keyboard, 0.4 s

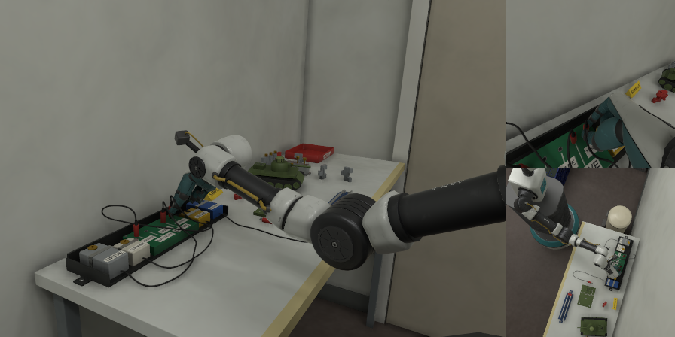R -179 353 879, -54 84 -10, -19 0 98, 0, tips 16 36 125, 16 57 126, 7 45 63, -10 42 56, -22 41 51. Base. Camera 406, 1 27 96, 100 -3 0

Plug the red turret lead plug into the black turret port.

> f5 s1 thumb 1 4 -2 index 1 -4 -2
